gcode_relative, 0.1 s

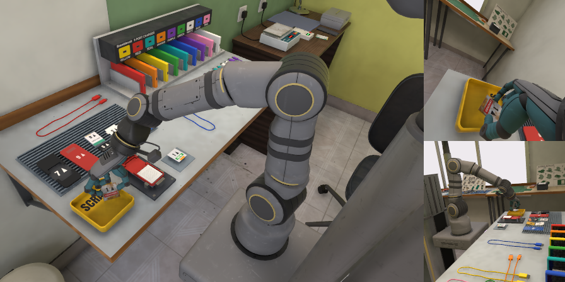R 381 186 37, -12 6 -99, 50 87 0, 20, tips 13 17 91, 15 60 92, 5 38 53. Base. Camera 10 416 586, 35 -65 -67, -82 -56 11

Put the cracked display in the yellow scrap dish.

G91 G1 X-1.1 Y2.9 Z-0.1 A0.2 B0.2 C-1.8 S4.7
